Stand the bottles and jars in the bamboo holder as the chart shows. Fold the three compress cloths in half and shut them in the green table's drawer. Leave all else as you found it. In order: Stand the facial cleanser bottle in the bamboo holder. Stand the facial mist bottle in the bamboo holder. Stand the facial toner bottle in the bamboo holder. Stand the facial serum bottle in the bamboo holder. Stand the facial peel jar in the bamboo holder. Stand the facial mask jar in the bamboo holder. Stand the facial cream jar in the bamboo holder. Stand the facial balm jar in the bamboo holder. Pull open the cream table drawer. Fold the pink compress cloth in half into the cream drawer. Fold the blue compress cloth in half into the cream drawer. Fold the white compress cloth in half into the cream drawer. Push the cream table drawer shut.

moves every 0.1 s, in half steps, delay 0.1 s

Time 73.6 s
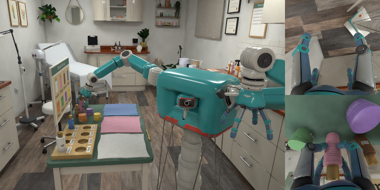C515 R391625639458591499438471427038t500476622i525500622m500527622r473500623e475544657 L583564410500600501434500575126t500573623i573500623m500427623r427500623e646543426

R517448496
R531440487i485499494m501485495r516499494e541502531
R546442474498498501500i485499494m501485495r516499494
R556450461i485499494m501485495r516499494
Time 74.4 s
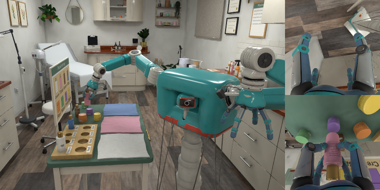C515 R407608625458591497440470426038t500476622i525500622m500527622r473500623e488543666 L584564410500600501434500575126t500573623i573500623m500427623r427500623e646543426

R518498412500496500500i485499494m502485495r516499494
R514500410i485499494m502485495r516499494
R514500410500496500500i485499494m502485495r516499494
R514500410i485499494m502485495r516499494
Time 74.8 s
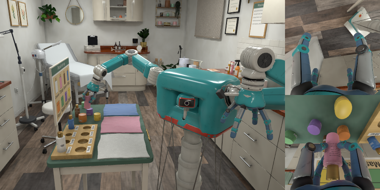C515 R411608606458591496442470424038t500476622i525500622m500527622r474500623e482542661 L583564410500600501434500575126t500573623i573500623m500427623r427500623e646543426

R515500409499496498500i485499494m502485494r516499494
R514500410i485499494m502485494r516499494
R514500410500496500500i485499494m502485494r516499494
R514498410i485499494m502485495r516499494
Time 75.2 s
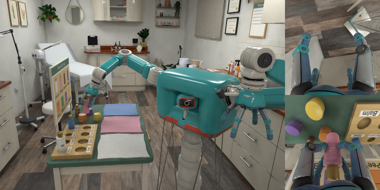C515 R413609587459591495444470423038t500476622i525500622m500527622r474500623e471541652 L583564410500600501434500575126t500573623i573500623m500427623r427500623e646543426

R515498409500496500500i485499494m502485495r516499494e452492433
R514500410i485498494m502485495r516498494e455490428
R514500410498496501500i485498494m502485495r516498494
R512500412500496500500i485498494m502485495r516498494
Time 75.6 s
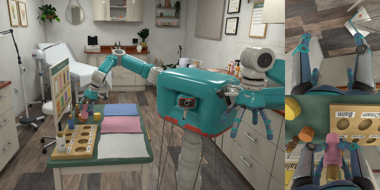C515 R416610564458591494446470421038t500476622i525500622m500527622r474500623e458540634 L584564410500600501434500575126t500573623i573500623m500427623r427500623e646543426

R511500413500496500500i485498494m502485495r516498494
R506500411i485498494m503485495r516498494
R501502411498496501500i485498494m503485495r516498494
R499502409i485498494m503485495r516498494
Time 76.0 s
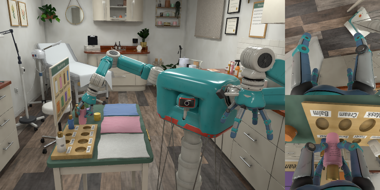C515 R417610547459591493448470420038t500476622i525500622m500527622r474500623e453540621 L583564410500600501434500575126t500573623i573500623m500427623r427500623e646543426

R498504410500496500500i485498494m503485495r516498494e484506412
R489504415i485498494m503485495r516498494e489506412
R477506420500496500500i485498494m503485495r516498494e494510421
R461510431i485498494m503485495r516498494
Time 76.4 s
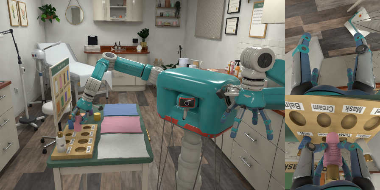C515 R414612526459591493450471418038t500476622i525500622m500527623r474500623e449543598 L583564410500600501434500575126t500573623i573500623m500427623r427500623e646543426

R448514442498496501500i485498494m503485495r515498494
R451520457i485498494m503485495r515498494
R463524474i485498494m503485495r515498494
R477522488i485498494m503485495r515498494
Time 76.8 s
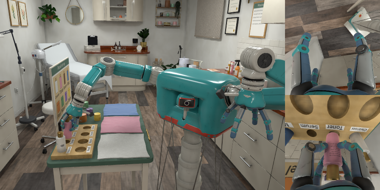C515 R405617517459591492451471418038t500476622i525500623m500527623r474500623e448547589 L583564410500600501434500575126t500573623i573500623m500427623r427500623e646543426

R489516496i485498494m503485495r515498494
R498508501t500511496i485498494m503485495r515498494
R501500502i485498494m503485495r515498495
R501496502i485498494m503485495r515498495
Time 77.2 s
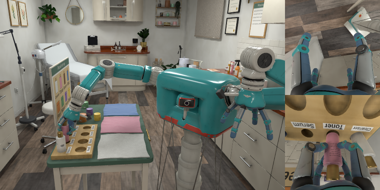C515 R402620516459591491452470418038t500476623i525500623m500527623r474500623e448551586 L583564410500600501434500575126t500573623i573500623m500427623r427500623e646543426

Ri485498494m503485495r515498495
Ri485498494m503485495r515498494
Ri485498494m503485495r515498494
Ri485498494m503485495r515498494
Ri485498493m503485494r515498494
Ri485498493m503485494r515498494
Ri485498493m503485494r515498494
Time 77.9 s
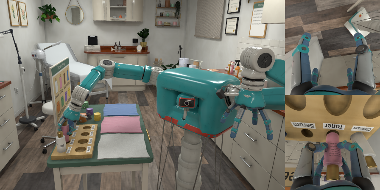C515 R402620516459591491452470418038t500476623i525500622m500527622r474500623e448551586 L583564410500600501434500575126t500573623i573500623m500427623r427500623e646543426

R501498502500500497500i485498494m503485495r515498494
R500502500500500494500i485498494m503485495r515498494
R502506499502500496500i485498494m503485495r515498494
R502508499i485498494m503485495r515498494
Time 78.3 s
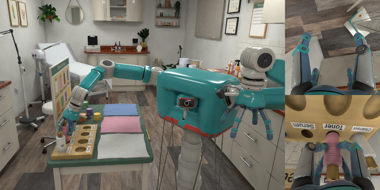C515 R402621516461592492451472418038t500476623i525500622m500527622r474500623e448552585 L583564410500600501434500575126t500573623i573500623m500427623r427500623e646543426

R501506502i485498494m503485495r515498494
R501506502i485498494m503485495r515498494
R501506502t500511495i485498494m503485495r515498494
R501506502i485498494m504485495r515498494
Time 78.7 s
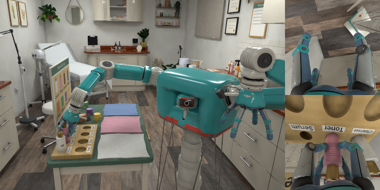C515 R402623516461592492451472417038t500476623i525500622m500527622r474500623e448553584 L583564410500600501434500575126t500573623i573500623m500427623r427500623e646543426

R501504502i485498494m504485495r515498494
R501504502i484498494m504485494r515498494
R501504502i484498494m504485494r515498494
R501506502i484498494m504485495r515498495
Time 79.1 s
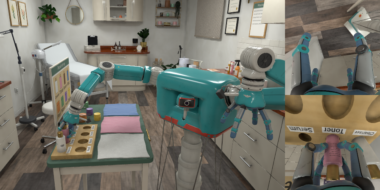C515 R402625516461592492451472417038t500476622i525500622m500527622r474500623e448554584 L583564410500600501434500575126t500573623i573500623m500427623r427500623e646543426

R501504502i484498494m504485495r514498495
Ri484498494m504485495r515498495
R501496502i484498494m504485495r515498495
Ri484498494m504485495r515498495
Ri484498494m504485495r515498495
Ri484498493m504485494r515498494
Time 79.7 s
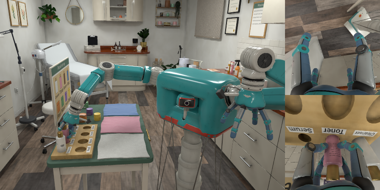C515 R402626516461592492451472417038t500476622i525500623m500528623r473500623e448554584 L583564410500600501434500575126t500573623i573500623m500427623r427500623e646543426

Ri484498493m504485494r515498494
Ri484498493m504485494r515498494
Rt500505498i492499498m502492498r508499498
Rt500501500i500500501m500500501r500500501
Rt500499500i502500500m500502500r498500500
R501498502t500497500i503500500m500503500r497500500
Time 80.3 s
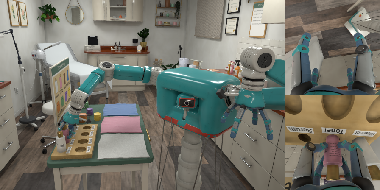C515 R402625516461592492451472417042t500474623i527500623m500530623r471500624e448554584 L583564410500600501434500575126t500573623i573500623m500427623r427500623e646543426

Rt500496499i503500499m500503499r497500499
Rt500491500i508500500m500508500r493500500
Rt500488501i511500500m500510500r490500500
Rt500490501m500507500
Ri507500500m500504500
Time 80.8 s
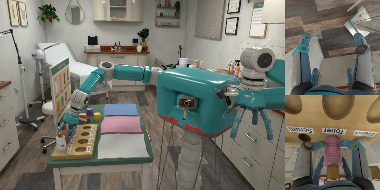C515 R402626516461592492451472417055t500467623i533500623m500535623r466500623e448554584 L583564410500600501434500575126t500573623i573500623m500427623r427500623e646543426

hold
Rt500499500
hold
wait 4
R504492502
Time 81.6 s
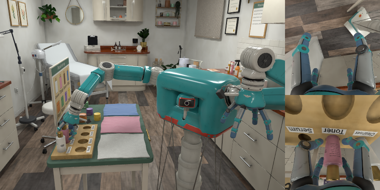C515 R402626516461592492451472417065t500461623i539500623m500539623r461500623e448554584 L583564410500600501434500575126t500573623i573500623m500427623r427500623e646543426

R507484502
R513468503
R518454506
R524444506
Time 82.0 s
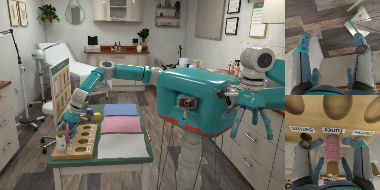C515 R404623516461592492451472417065t500461623i539500623m500539623r461500623e448553585 L583564410500600501434500575126t500573623i573500623m500427623r427500623e646543426

R525442508
R522448505
R517462504
R508478504
